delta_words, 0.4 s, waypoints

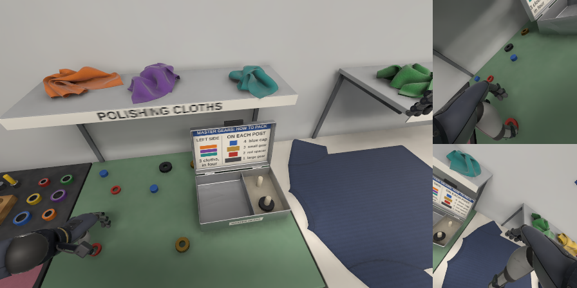R 435 230 295, 0 100 0, 0 0 100, 96, tips 15 -12 123, 21 106 124, 4 106 125, -13 107 122, -28 104 102. L -369 621 236, 1 100 0, -5 0 -100, 64, tips 15 -7 125, 24 -86 126, 6 -86 125, -10 -40 66, -21 -40 59. Head 0 43. Camera 678, 0 68 73, 100 0 0

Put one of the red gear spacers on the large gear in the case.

R right 0 L left 26 down 17 near 18 ccw 2 close 1t499500500i500501500r500500500l500500499
